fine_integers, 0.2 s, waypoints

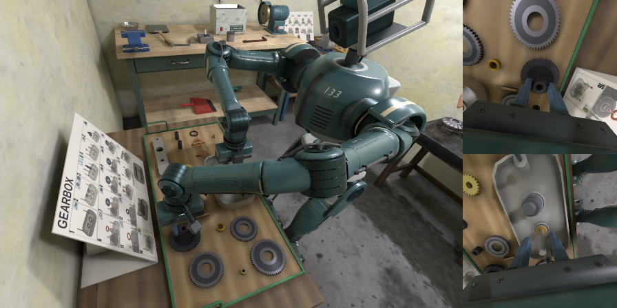R 393 19 101, 0 0 -100, -100 2 0, 37. L 593 159 75, -1 0 -100, 100 0 -1, 33. Base. Camera 622 505 676, -31 -67 -68, -93 36 7
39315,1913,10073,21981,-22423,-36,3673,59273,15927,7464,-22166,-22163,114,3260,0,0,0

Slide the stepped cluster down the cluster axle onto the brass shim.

39697,-964,14473,20880,-23453,-37,6573,58328,15233,12264,-22207,-22205,41,44,-8,7,-1
